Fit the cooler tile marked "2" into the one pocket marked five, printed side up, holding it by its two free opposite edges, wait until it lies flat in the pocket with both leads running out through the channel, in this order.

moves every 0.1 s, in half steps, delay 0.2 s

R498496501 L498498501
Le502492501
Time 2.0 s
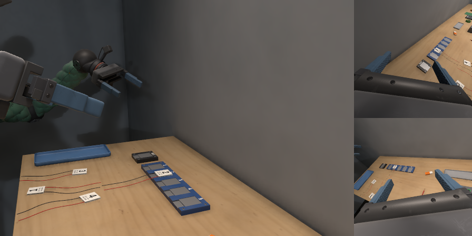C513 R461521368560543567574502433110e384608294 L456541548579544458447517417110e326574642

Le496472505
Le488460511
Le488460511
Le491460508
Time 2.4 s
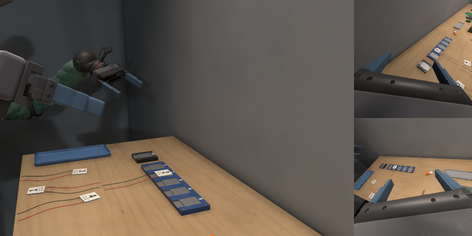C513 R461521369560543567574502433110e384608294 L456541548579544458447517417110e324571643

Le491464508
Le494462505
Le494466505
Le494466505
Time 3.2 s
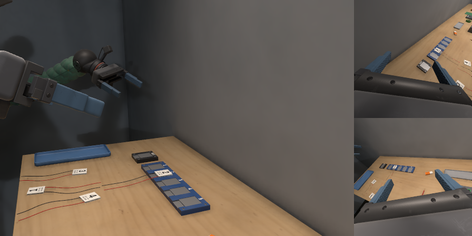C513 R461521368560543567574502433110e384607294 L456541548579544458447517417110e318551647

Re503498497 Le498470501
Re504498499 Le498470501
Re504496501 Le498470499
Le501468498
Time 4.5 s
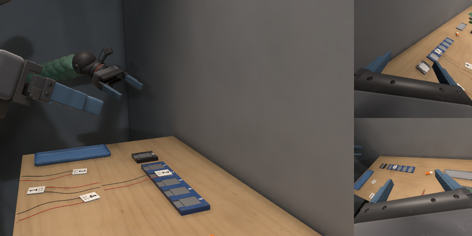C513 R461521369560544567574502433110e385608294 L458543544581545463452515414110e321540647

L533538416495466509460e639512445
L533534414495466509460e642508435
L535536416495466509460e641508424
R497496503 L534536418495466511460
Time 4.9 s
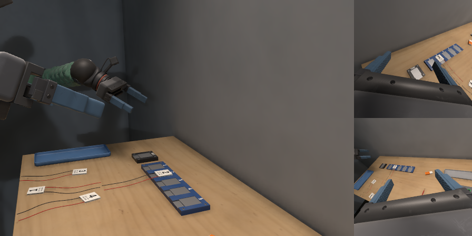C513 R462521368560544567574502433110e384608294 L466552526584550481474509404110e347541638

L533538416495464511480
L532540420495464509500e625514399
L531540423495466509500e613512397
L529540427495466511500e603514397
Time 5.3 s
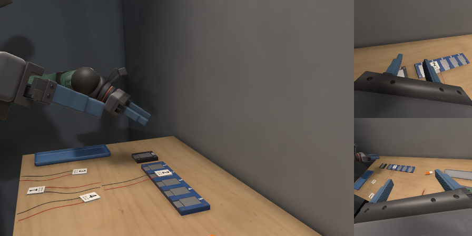C513 R462521368560544567574502433110e384608294 L475562506582557504502503400054e382544615

R495494503 L527542429495466511500
L524540438497470510500
L518536451498474508500
R495496503 L514534460497484503500
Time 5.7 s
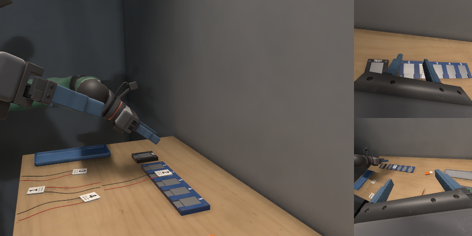C513 R461521368560544567574502433110e385607294 L481571491575563519525500403054e398546599

L511528468498494501500
L509520478500498500500
L505516483
L501508490
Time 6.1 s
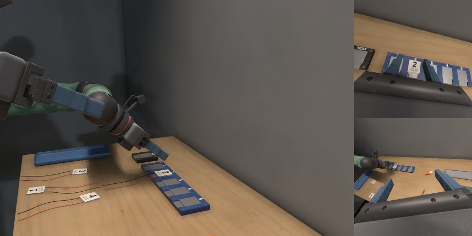C513 R461521369560544567574502433110e385607293 L486579481569567528537500407054e408551584

L499500498
hold
hold
hold
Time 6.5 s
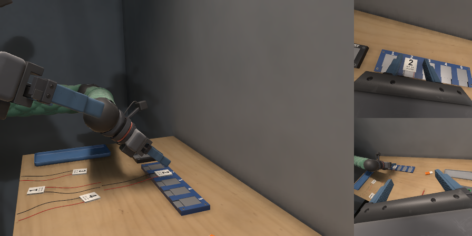C513 R461521369560543567574502433110e385607293 L487581479569566528537500407054e408552583

hold
L498496501
L495494503
hold
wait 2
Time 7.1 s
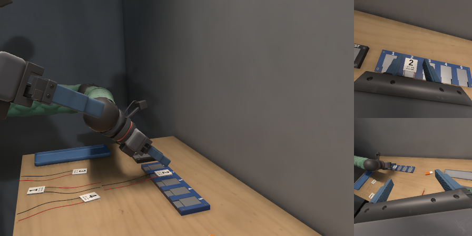C513 R461521369560543567574502433110e385607293 L486581479570566528537500407054e408552583

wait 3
L499512502
L501526502
L501530502
L500524500
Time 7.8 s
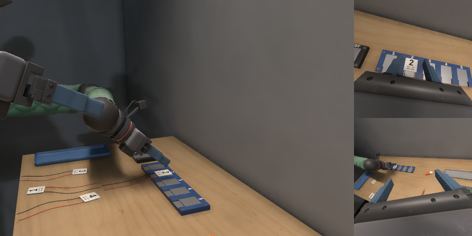C513 R461521369560543567574502433110e385607293 L486582479570566528537500407054e408552583

L498518499
L498512501
L498506501
hold
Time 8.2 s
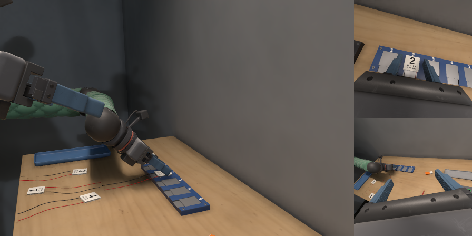C513 R461521369560543567574502433110e385607293 L487588479569566528537500407054e408556583

hold
L498498501500500500497
hold
L498498501500500500497
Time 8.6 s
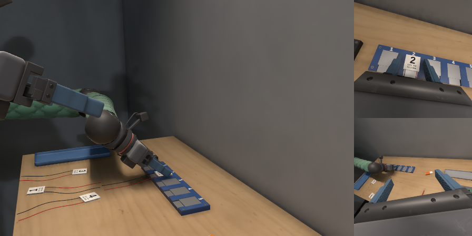C513 R461521369560543567574502433110e385607294 L487589479570566528537500407051e408556583

Le504496493
L499498502499500502497
hold
L498498501500500500497
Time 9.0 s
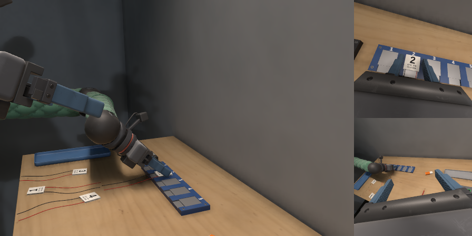C513 R461521369560543567574502433110e385607294 L487589479570566528537500407044e408556583

hold
L498498501500500500497
hold
L498498501500500500497
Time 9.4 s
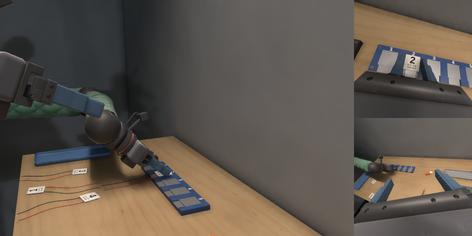C513 R461521369560543567574502433110e385607294 L487589479569566528537500407039e408555583

hold
L498498501500500500497
L498498501500500500497
hold
L498498501500500500497
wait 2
L498490501
L498484499
L504474487
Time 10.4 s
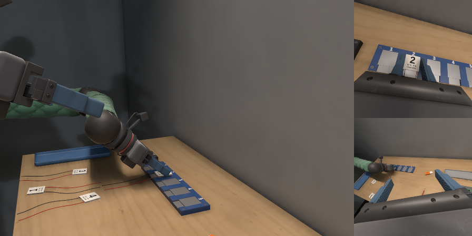C513 R461521369560543567574502433110e385607294 L487589479570566528537500407039e408555583

L508470471
L516472446e534462441
L522478425e539448422
R498496499 L528484410e543466408
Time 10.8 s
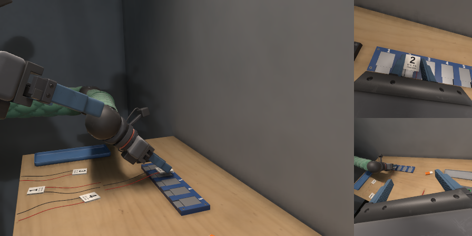C513 R461521369560543567574502433110e385607294 L488585476569566528537500407039e410553580

L531490407
L530500411
L528500419
L524504430
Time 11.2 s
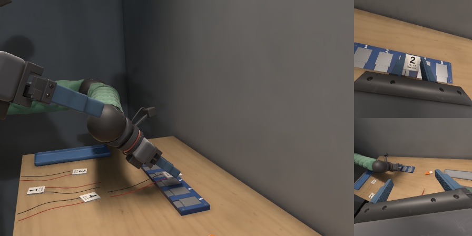C513 R461521368560543567574502433110e384607294 L494582458569566528537500407039e418545563

L524508440
R495496503 L520510454
L516514465
L510514480
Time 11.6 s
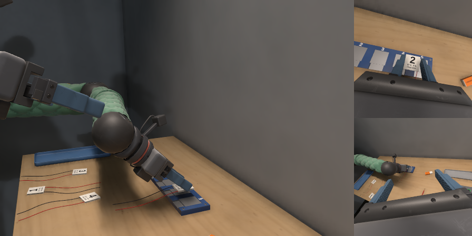C513 R462521368560544567574502433110e385607294 L501584442569567528537500407039e423547546

L506510493
L502504501
hold
hold
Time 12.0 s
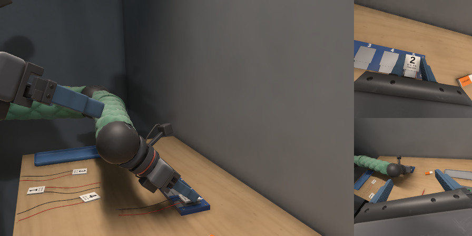C513 R461521369560544567574502433110e385607294 L504587436569566528537500407039e425549541

hold
L498496499
R498496501
hold
hold
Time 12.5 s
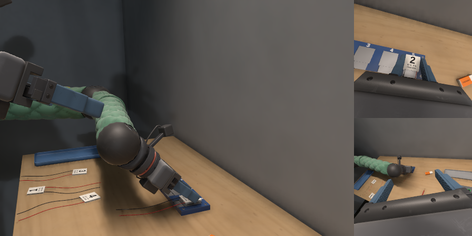C513 R461521369560543567574502433110e385607294 L504588436569566528537500407039e425549540

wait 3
L498500501
L495504503
L495504503
L498500501
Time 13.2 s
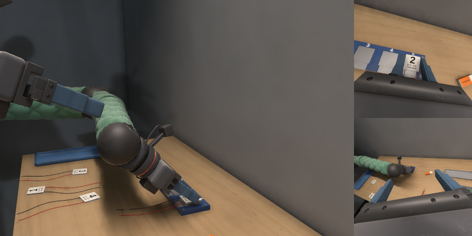C513 R461521368560543567574502433110e385607294 L504588436569566528537500407039e425549541

hold
L498500501
L498500501
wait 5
L498496501
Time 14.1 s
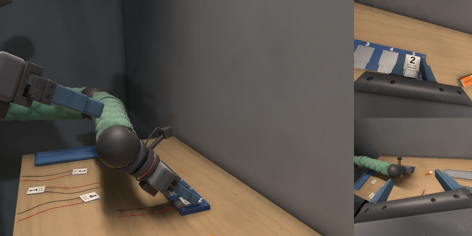C513 R461521368560543567574502433110e385607294 L504589436570566528537500407039e425549541

L498494499
L498496499
L498498501
hold
L498500501
hold
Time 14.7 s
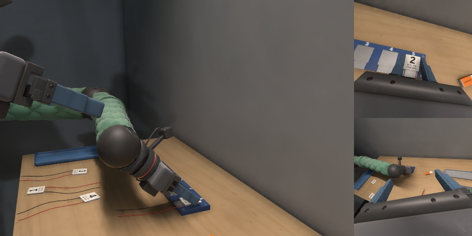C513 R461521368560543567574502433110e385607294 L504589436569566528537500407039e425549541

hold
hold
hold
hold
L498498501500500500513
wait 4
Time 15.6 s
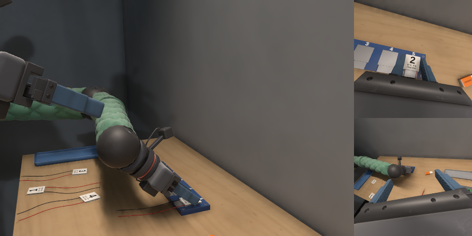C513 R461521368560543567574502433110e385607294 L504589436570566528537500407044e425549541

hold
L498490501
L496474501
L490452497
L479436494
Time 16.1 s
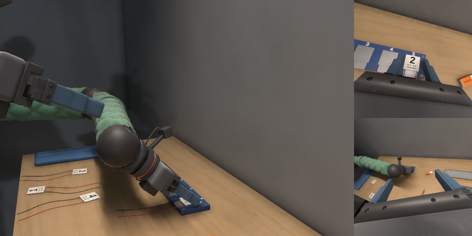C513 R462521368560543567574502433110e385607294 L504588436570566528537500407052e425549541

Re499506502 L469432491e502464486
L466434488e501436484
L468446489e500436487
L473458492e501458484
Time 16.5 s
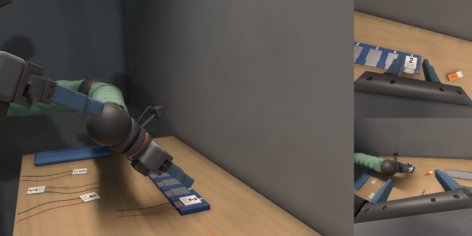C513 R461521369560543567574502433110e385607294 L499575434570566528537500407052e425542540

L481472494e501484488
L490492499
hold
hold
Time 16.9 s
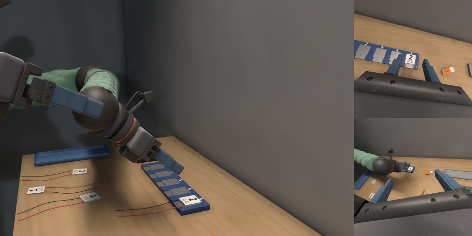C513 R461521368560543567574502433110e385607294 L495568432570566528537500407052e424531539

hold
hold
hold
hold
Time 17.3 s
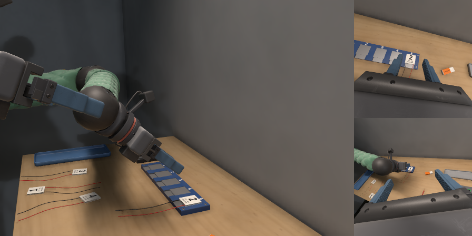C513 R461521368560543567574502433110e385607294 L495568433570566528537500407052e424532540

hold
hold
hold
hold
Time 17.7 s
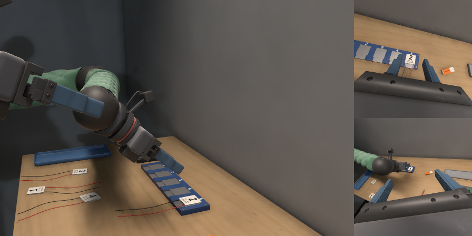C513 R461521368560543567574502433110e385607294 L495568432570566528537500407052e424532540

hold
hold
hold
hold
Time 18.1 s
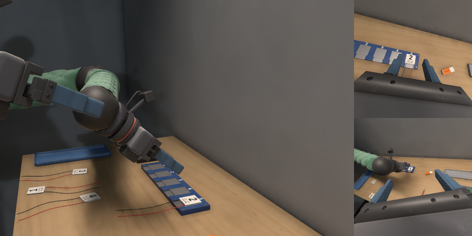C513 R461521368560543567574502433110e385607294 L495568432570566528537500407052e424532540

hold
hold
hold
hold
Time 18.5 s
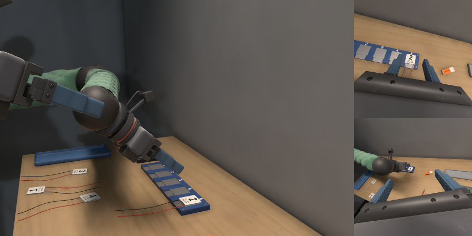C513 R461521368560543567574502433110e385607294 L495568432570566528537500407052e424532540

hold
hold
hold
hold
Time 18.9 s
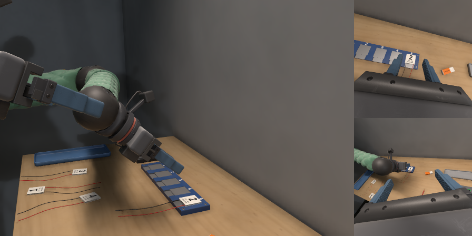C513 R461521368560543567574502433110e385607294 L495568432570566528537500407052e424532540

done
